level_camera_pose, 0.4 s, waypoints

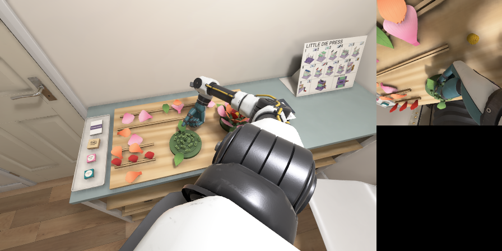R -20 630 478, -71 28 -65, 27 96 11, 0, tips 15 38 124, 17 51 125, 6 44 68, -10 40 60, -21 40 54. Base. Head -53 53. Camera 691, 0 80 60, 100 0 0
R495657369429528435527596511000t500500500i500500500m500500500r500500500l500500500 B500500500 E500500

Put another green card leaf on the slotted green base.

R495650369429531437527595516000t501507498i501492497m500500497r500501497l500501497
